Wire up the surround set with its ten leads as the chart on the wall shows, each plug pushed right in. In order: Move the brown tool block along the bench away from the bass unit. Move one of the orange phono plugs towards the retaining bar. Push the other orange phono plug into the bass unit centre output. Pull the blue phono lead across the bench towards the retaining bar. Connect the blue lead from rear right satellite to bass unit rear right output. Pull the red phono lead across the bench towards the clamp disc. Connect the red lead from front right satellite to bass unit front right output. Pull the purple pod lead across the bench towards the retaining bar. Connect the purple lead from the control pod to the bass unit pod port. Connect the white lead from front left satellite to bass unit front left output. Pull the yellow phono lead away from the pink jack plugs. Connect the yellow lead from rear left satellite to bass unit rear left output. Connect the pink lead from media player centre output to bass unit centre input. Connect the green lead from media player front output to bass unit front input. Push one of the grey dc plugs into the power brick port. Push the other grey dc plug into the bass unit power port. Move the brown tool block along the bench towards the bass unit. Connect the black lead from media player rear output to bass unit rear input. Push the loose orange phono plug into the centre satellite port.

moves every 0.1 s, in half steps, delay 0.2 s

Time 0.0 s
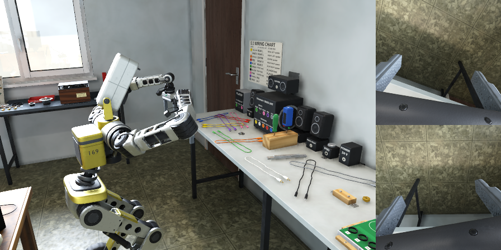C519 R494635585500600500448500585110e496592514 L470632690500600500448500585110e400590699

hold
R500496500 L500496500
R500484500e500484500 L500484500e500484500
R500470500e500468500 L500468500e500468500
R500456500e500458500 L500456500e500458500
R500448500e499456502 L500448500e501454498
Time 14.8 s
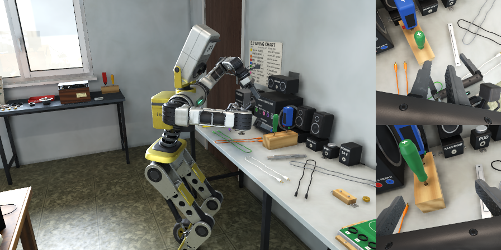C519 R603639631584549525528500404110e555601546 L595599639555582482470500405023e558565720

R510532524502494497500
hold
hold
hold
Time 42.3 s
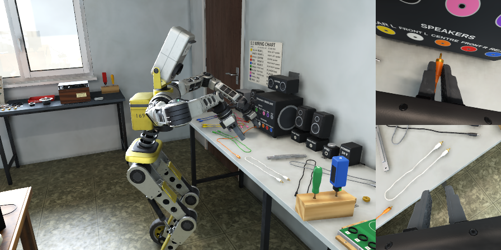C519 R560625557557582495492500400023e491576498 L610663699554582518532500405010e527589729

L512498504
L509500504
L508500503
L506500502
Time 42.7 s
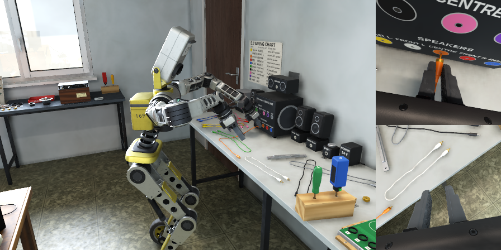C519 R560625557557582496492500400023e491576498 L613663700554582519533500405010e529589728

hold
L504500501
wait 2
L509500501
L512500504
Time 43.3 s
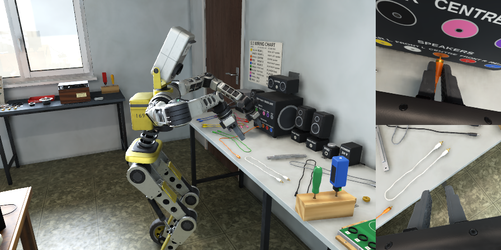C519 R560625557557582496492500400023e491576498 L614663700554582518533500405010e529589727

L517500504501500498500
L518500505
L523500506
L524498507
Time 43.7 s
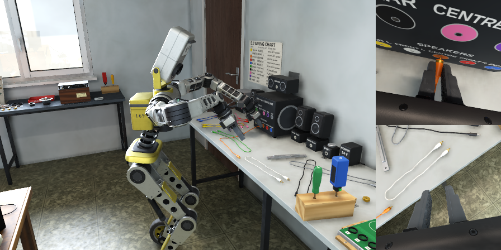C519 R560625557557582496492500400023e491576498 L614663701553583519533500406010e530589727

L520498506
L517498504
L509498501
L501498498499500494516
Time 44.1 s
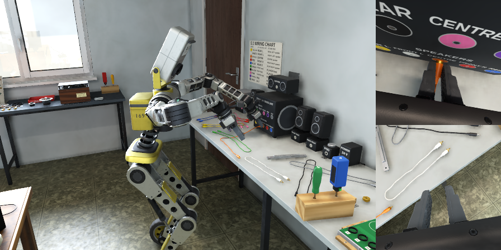C519 R560625557557582496492500400023e491576498 L616663701552583519533501406010e531590726

L499498497
L497500501501500498500
hold
L497496501
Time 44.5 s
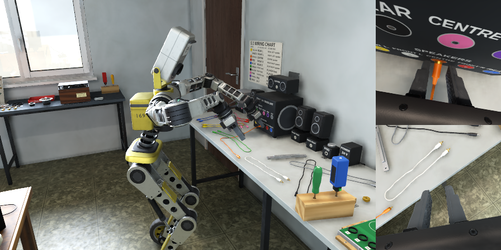C519 R560625557557582495492500400023e491576498 L616663701554582518533500406026e530590726

L485476494e488484511
L469452488e481474516
L461442485e472468522
L463446487
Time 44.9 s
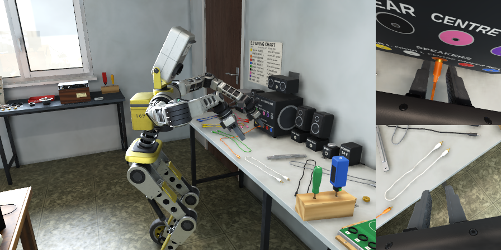C519 R560625557557582495492500400023e491576498 L614661700554582519533500406026e529588727

L479468492
L492490497
hold
hold
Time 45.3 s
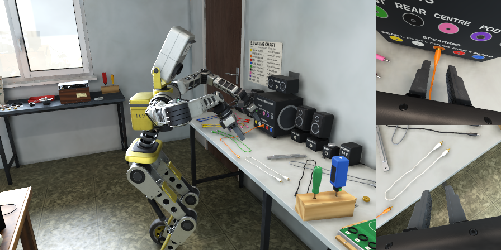C519 R560625557557582496492500400023e491576498 L607650698554582519533500406026e524583731

R494478501 L504454508499508502500
R492456502 L504410515499516504500
R489446502 L504390519498518506500
R490448500 L504394519498518506497
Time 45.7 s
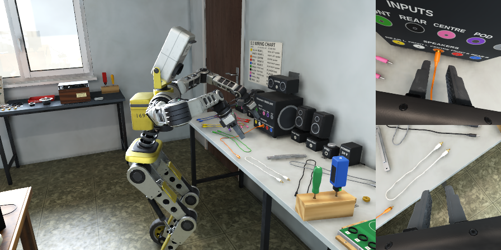C519 R559622557557582496492500400023e491575498 L608643699554582516529500404026e523582732

R489450502 L506394519498518506500e482470505
R486450503 L505396521498518506500e490468498
R486450503 L506396523501520506500e495470494
R483450503 L507400529501520506500
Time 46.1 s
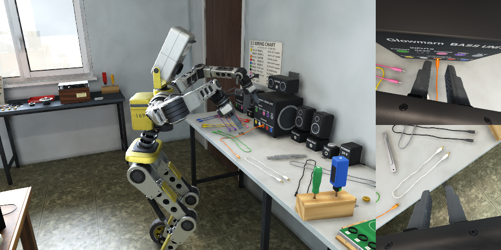C519 R557610558557582496492500400023e489572499 L608619703552585508516500401023e518576735

R478452504 L511412547501518506500
R473456503 L516426565501518506500
R472460505500502500500 L515448569499516504500
R474462506e489482505 L513466562501514503500
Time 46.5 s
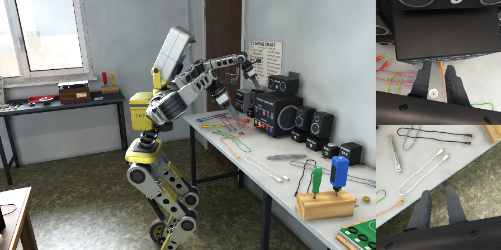C519 R552600558557582496492500400023e487569499 L610599712549587501501500400023e517571733

R483476503e489486502 L510484538
hold
hold
L500500500500500500500
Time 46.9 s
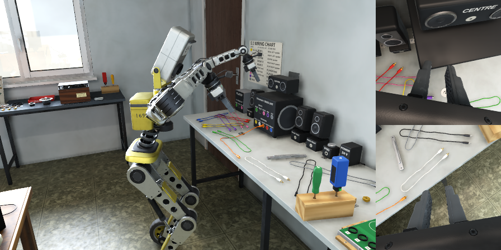C519 R548593559557582495491500400023e484566500 L613592722547588497493500400023e520569730

hold
L500500500
B501500501
B504500507
B509500518
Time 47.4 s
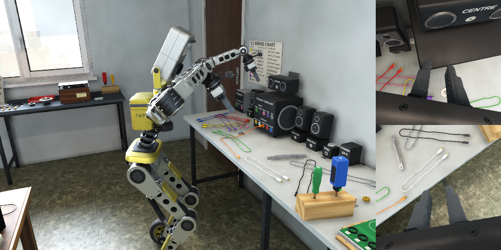C519 R548593559557582495491500400023e484566500 L613592722547588497493500400023e520569730

B515500532
R503500502 L501502503 B521501544
B525501555
R501500503 L499502504 B529502563
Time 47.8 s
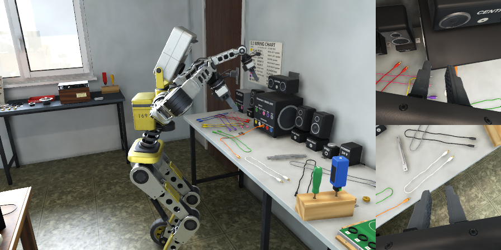C519 R555593564557582498497500400023e494566501 L611592730547588499499500400023e517569733

R499500502500498500500 B532502569
B534502573
L500500500 B535502574
B534503572
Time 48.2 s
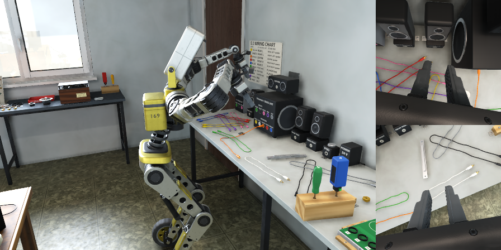C519 R576593583556582509516500401023e529565510 L600592757546588508517500401023e508569743

B532503569
B529502563
B525501554
L501500498 B520501543
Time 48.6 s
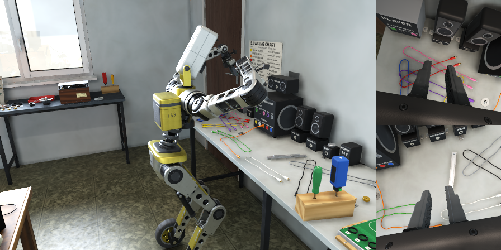C519 R597593611553582521537500407023e567566529 L582592786543588518538500408023e495569751

L501500498 B514500532
L501500498 B508500519
R499500497 L502498497
R501500496 L502498497
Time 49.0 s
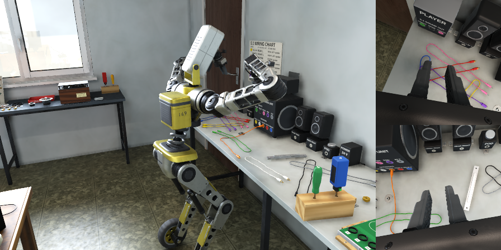C519 R607593630549582528550500413023e588566545 L567593801540588524551500414023e486569755

R499500497500502500500
hold
hold
hold
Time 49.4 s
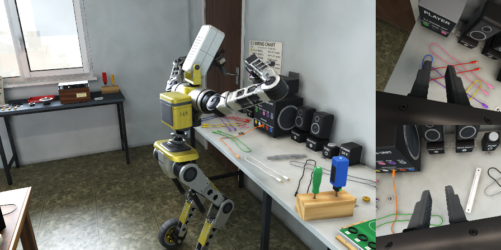C519 R607593631549582529550500414023e589566546 L566592802540588524552500414023e486569755

L500544500
L498590499500500500497
L497610501
L498606499
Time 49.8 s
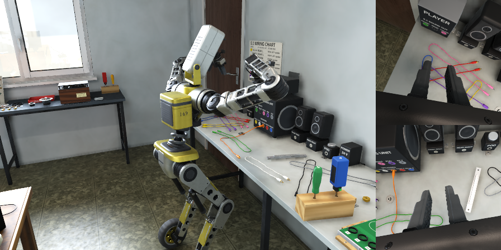C519 R607593631549582529550500413023e589566546 L567596802540588524552500414023e484570756

L498606499
L498606499
L498606499e494526505
L498606499500500500496
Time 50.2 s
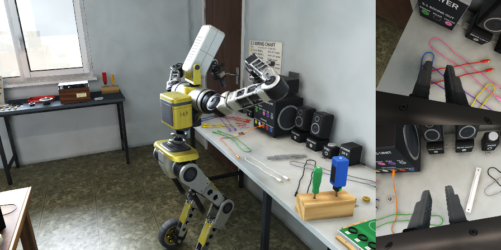C519 R607593631549582529550500413023e589566546 L566620802540588524552500415020e479580758

L498604499
L498604499
L499590502
L500572500
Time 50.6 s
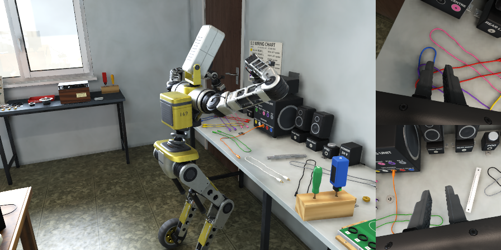C519 R607593631549582529550500413023e589566546 L566643802540588524552500415016e478586759

L498540499
L498512499
hold
hold
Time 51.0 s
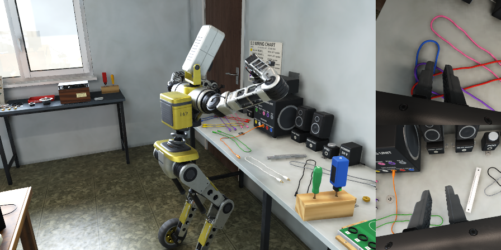C519 R607593631549582529550500413023e589566546 L566659802540588524552500415016e480591760

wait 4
L499500502
hold
hold
hold
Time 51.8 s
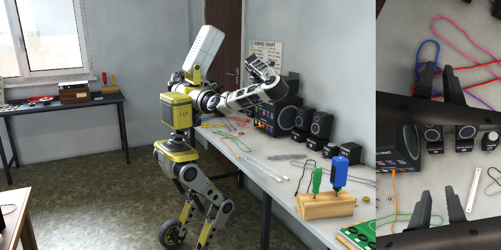C519 R607593631549582529550500413023e589566546 L565659802540588524552500414016e480591760

L514520507500502500500
L527540517500504500500
L529548518500504500500
L524544514500504500500
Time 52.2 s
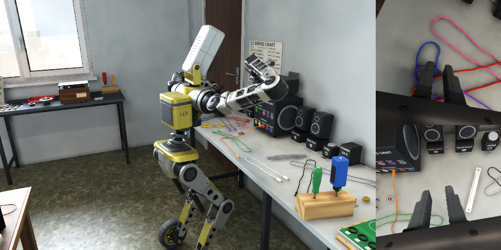C519 R607593631549582529550500413023e589566546 L567662803540588524551500414016e482592760

L516540509
L507534505
L502524501
L500516500
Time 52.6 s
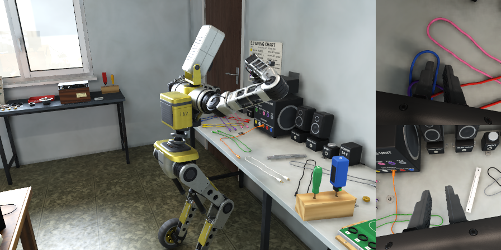C519 R607593631549582529550500413023e589566546 L572671805541589523549500413016e490597759

hold
L500502500
L500500500500502500484
hold
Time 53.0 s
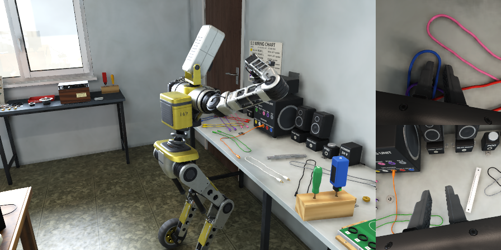C519 R607593631549582529550500413023e589566546 L572674806541588523549500413016e492599759

L500500500500500500500
hold
L500496500
L501476503501500498500
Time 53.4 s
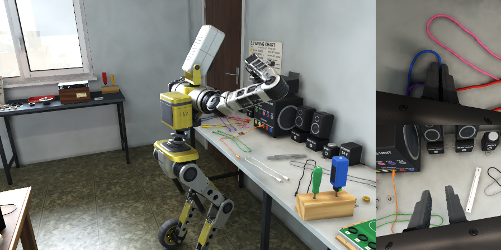C519 R607593631549582529550500413023e589566546 L572674806541588523549500413002e492599759

L501454506503500495500
L503436507505500493500e479470505
L502426508503500492500e477466501
L503412509504500491500
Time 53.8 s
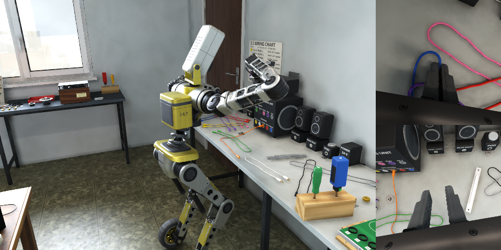C519 R607593631549582529550500413023e589566546 L572667806543587524549500413002e490597759

L503400509507500490500
L505392511505500489500
L505394513505500489500
L505394513505500489500
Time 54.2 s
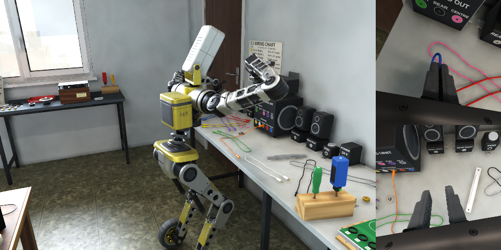C519 R607593631549582529550500413023e589566546 L573647808549583528549500413002e484590760

L507394515507500490500
L507394517507500490500
L507394517505500489500
L506394519505500489500e509466494
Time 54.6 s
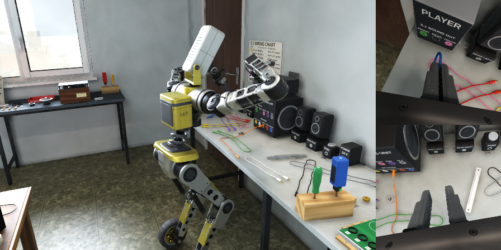C519 R607593631549582529550500413023e589566546 L574623812556577531549500413002e481585759

L508396520507500490500
L508396520507500490500
L508396520507500490500
L508394520505500489500
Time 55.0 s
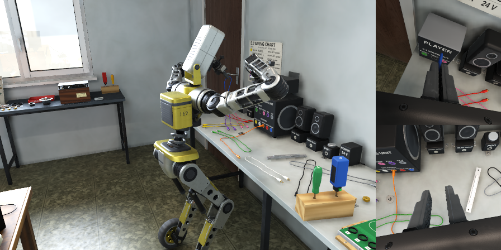C519 R607593631549582529550500413023e589565546 L576600816561571534548500412002e483578758

L508400520505500489500
L505440513505498493500
L502480504
hold
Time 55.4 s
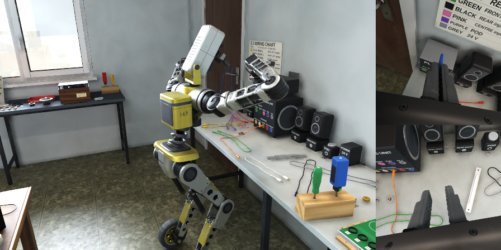C519 R607593631549582529550500413023e589566546 L577578820567565536548500412002e490571755

hold
hold
hold
L500502500
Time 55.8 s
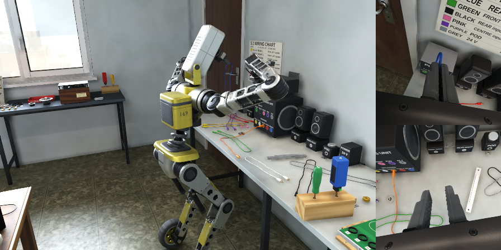C519 R607593631549582529550500413023e589566546 L577578820567564538549500413002e491570755

hold
L500502500
hold
hold
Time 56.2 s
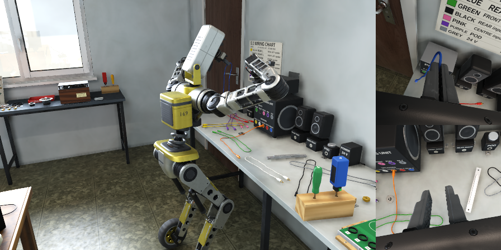C519 R607593631549582529550500413023e589566546 L577578820567564537549500413002e491570755

hold
hold
hold
hold
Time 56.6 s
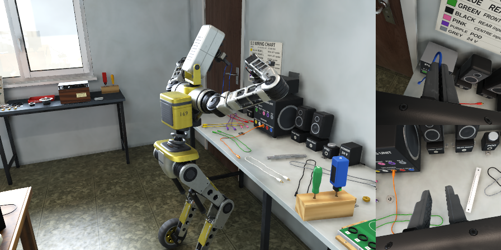C519 R607593631549582529550500413023e589566546 L577578820567565537549500413002e491570755

hold
hold
hold
hold
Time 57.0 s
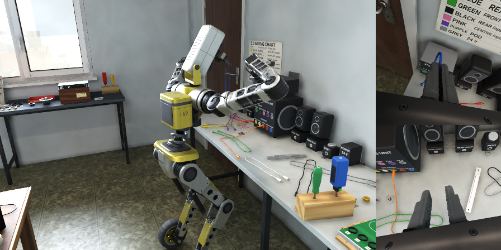C519 R607593631549582529550500413023e589566546 L577578820567565537549500413002e491570755

hold
hold
hold
hold
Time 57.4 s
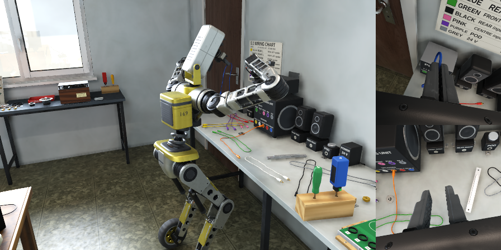C519 R607593631549582529550500413023e589566546 L577578820567565537549500413002e491570755

hold
hold
hold
hold
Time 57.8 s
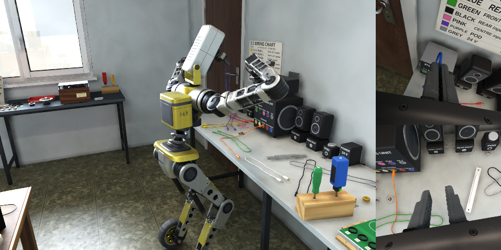C519 R607593631549582529550500413023e589566546 L577578820567565537549500413002e491570755

hold
hold
hold
hold
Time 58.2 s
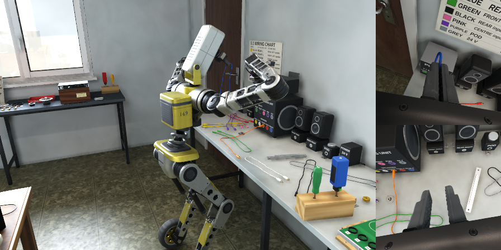C519 R607593631549582529550500413023e589566546 L577578820567565537549500413002e491570755

hold
hold
hold
hold
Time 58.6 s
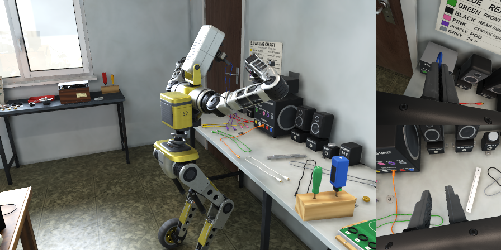C519 R607593631549582529550500413023e589566546 L577578820567565537549500413002e491570755

hold
hold
hold
hold
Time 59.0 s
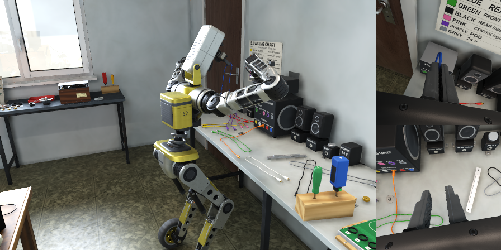C519 R607593631549582529550500413023e589566546 L577578820567565537549500413002e491570755

hold
hold
hold
hold
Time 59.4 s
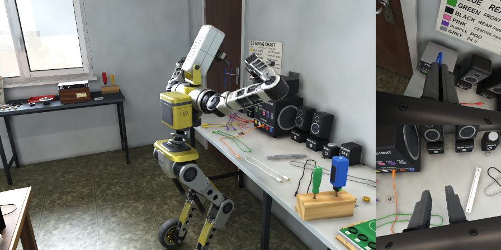C519 R607593631549582529550500413023e589566546 L577578820567565537549500413002e491570755

hold
hold
hold
hold
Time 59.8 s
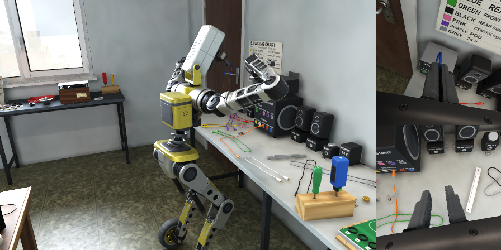C519 R607593631549582529550500413023e589566546 L577578820567565537549500413002e491570755

hold
hold
hold
hold
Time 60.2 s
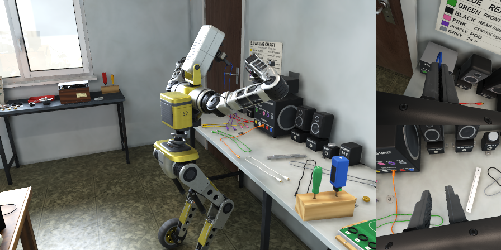C519 R607593631549582529550500413023e589566546 L577578820567565537549500413002e491570755

hold
hold
hold
hold
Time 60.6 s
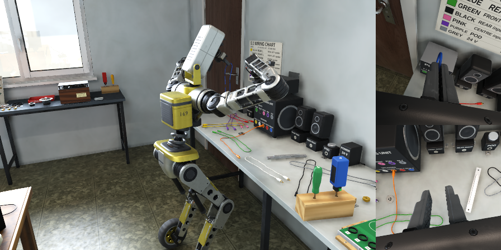C519 R607593631549582529550500413023e589566546 L577578820567565537549500413002e491570755

hold
hold
hold
hold
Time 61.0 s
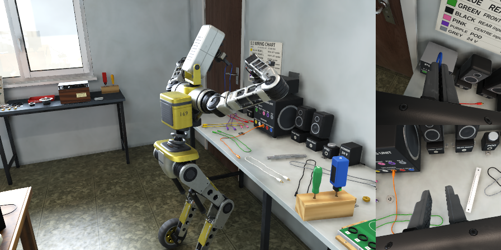C519 R607593631549582529550500413023e589566546 L577578820567565537549500413002e491570755

hold
hold
hold
hold
